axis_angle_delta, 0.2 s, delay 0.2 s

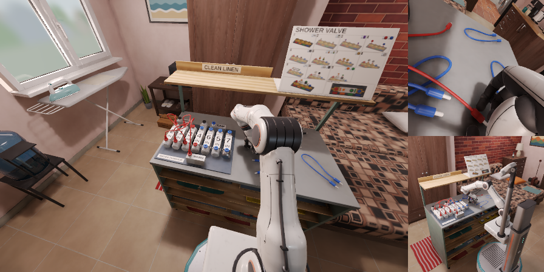R 659 -5 857, 0 -1 -100, -36 -93 1, 16, tips 25 41 154, 24 94 156, 9 61 98, -14 59 85, -31 57 77. Base. Head 14 43. Camera 23 176 1541, 71 17 -69, 23 -97 0

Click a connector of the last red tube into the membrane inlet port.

position: 0.0 0.0 0.6; gripper: 1.7; thumb: 0.0 0.0 0.0; index: 0.0 0.1 0.1; middle: -0.1 0.1 0.6; ring: 0.0 -0.1 0.8; little: 0.0 0.0 0.5
base: 0.0 0.0 0.0
